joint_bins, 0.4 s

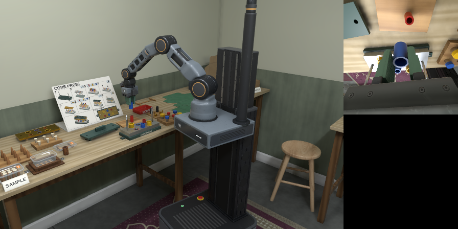R joints 66 43 87 0 49 7, 271 -477 160, 0 -1 -100, -95 -30 0, 26. Torso joints 547. Base. Camera 973 1133 733, -50 -79 -35, -85 53 -1

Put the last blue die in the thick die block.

110 116 193 128 76 153 0 128 128 128 128
